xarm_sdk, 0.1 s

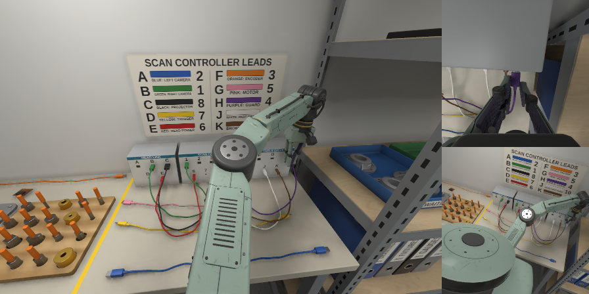R 779 -346 110, 4 4 -100, 4 -100 -4, 16. Base. Camera 246 -10 489, 86 -10 -49, -11 -99 0
arm.set_servo_cartesian([778.6, -345.8, 109.7, -177.5, -2.4, 2.0])
arm.set_gripper_position(112)
base.move(0.0, 0.0, 0.0)

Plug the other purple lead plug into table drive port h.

arm.set_servo_cartesian([786.5, -345.8, 109.9, -177.6, -2.4, 2.0])
arm.set_gripper_position(0)
base.move(0.1, 0.0, 0.0)
